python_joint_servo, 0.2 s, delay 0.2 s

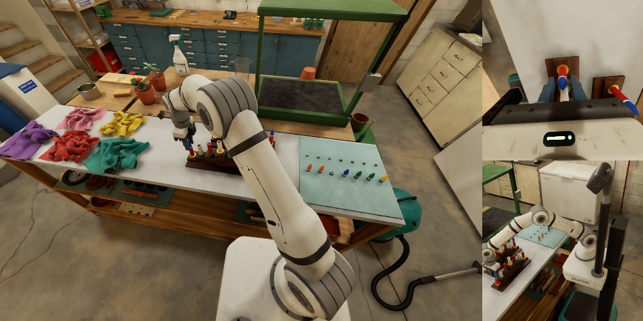R joints -44 47 75 0 58 -42, 526 456 116, 0 1 -100, 100 -7 0, 31. Torso joints 562. Base. Camera -1 159 707, 62 7 -79, 11 -99 0
arm.servo_j([-0.772, 0.812, 1.307, 0.007, 1.020, -0.729])
arm.gripper.move(0.031)
torso.move(0.562)
base.move(0.000, 0.000, 0.000)

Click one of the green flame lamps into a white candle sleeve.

arm.servo_j([-0.771, 0.787, 1.302, 0.007, 1.050, -0.729])
arm.gripper.move(0.032)
